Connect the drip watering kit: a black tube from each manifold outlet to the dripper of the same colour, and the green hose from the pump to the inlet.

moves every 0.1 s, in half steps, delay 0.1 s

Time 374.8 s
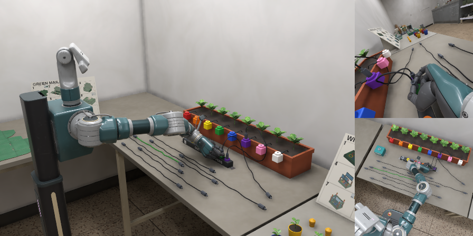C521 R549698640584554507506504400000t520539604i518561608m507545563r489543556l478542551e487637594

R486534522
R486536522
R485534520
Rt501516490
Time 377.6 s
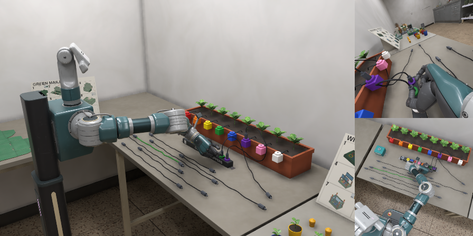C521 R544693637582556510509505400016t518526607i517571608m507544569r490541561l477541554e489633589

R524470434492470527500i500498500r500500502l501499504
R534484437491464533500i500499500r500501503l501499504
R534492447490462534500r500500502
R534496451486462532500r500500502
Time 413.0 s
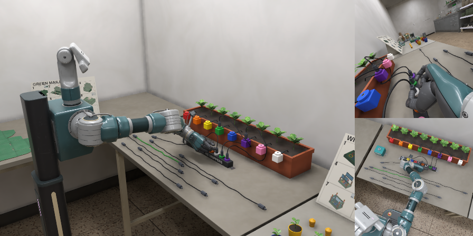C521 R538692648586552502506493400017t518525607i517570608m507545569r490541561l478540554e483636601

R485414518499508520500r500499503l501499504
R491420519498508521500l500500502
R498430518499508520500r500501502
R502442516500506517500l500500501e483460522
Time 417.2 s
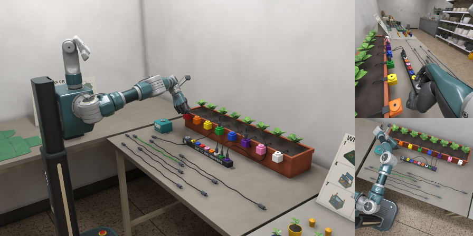C521 R508672717548587491492494401016t517525606i517569608m507544574r490541566l478539560e464617671

R423526505508516550500e489494512
R423528505510516552500e494502509
R425528504510516552500e498508504
R425528504511516551500e507518495
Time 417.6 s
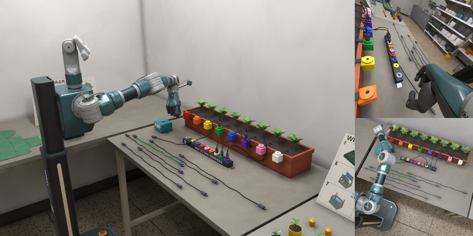C521 R492678719514599494482496402016t517525606i517569608m507544574r490541566l478539560e462614673

R423530502513516550500e514522488
R423530502513514550500e517530483
R423530502513514550500
R426534503516514550500
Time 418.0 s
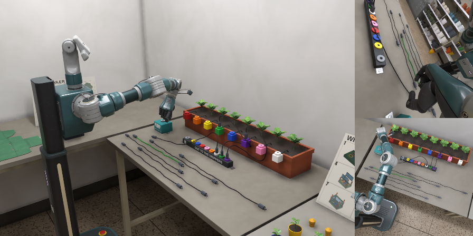C521 R476684720480598503473498404016t517525606i517569608m507544574r490541566l478539560e464617671

R429538503517516549500
R436542503518514546500
R443548503518514543500
R457552501515510536500
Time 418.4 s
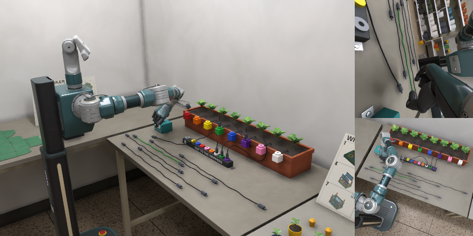C521 R462691722451585518464499407016t517525606i517569608m507544574r490541566l478539560e469627665

R471552501511508526500
R483544500508504514500
R488532501
R493516500
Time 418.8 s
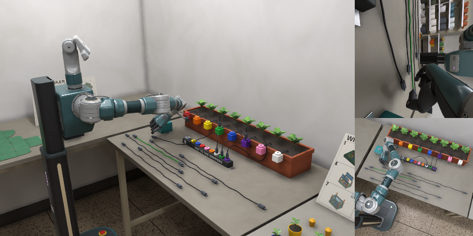C521 R456701722439574527459500409016t517525606i517569608m507544574r490541566l478539560e470637661

R497506500
hold
hold
hold
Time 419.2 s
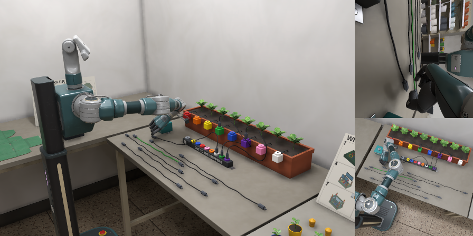C521 R456702722439575527459500409016t517525606i517569608m507544574r490541566l478539560e470639661

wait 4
R494512502498500501500
R492524503
R492532503
R496532501498502501500
R496526501
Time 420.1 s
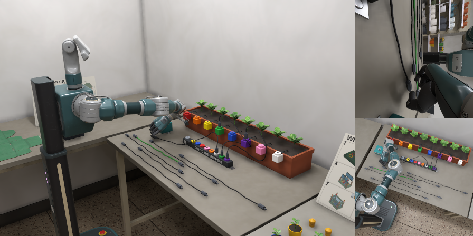C521 R456706723439574527459499409016t517525606i517569608m507544574r490541566l478539560e469641663

R496518501
R496508501
hold
hold
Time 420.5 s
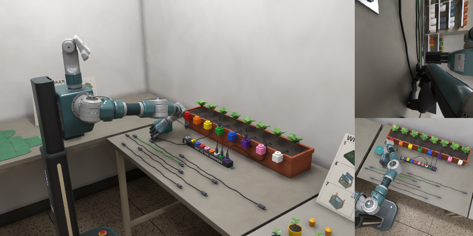C521 R455710723438574527459498409016t516525606i517569608m507544574r490541566l478539560e467644664

hold
Rt501504501i500495501
R498502497
hold
Rt501503500i501494500
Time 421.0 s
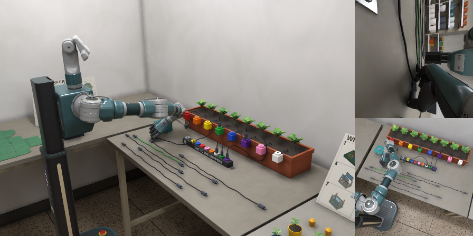C521 R455710723438574526459498409012t517528606i517566608m507544574r490541566l478539560e468644664

hold
Rt501502500i501494500
Rt501502500i501495500
Rt501502500i501495500
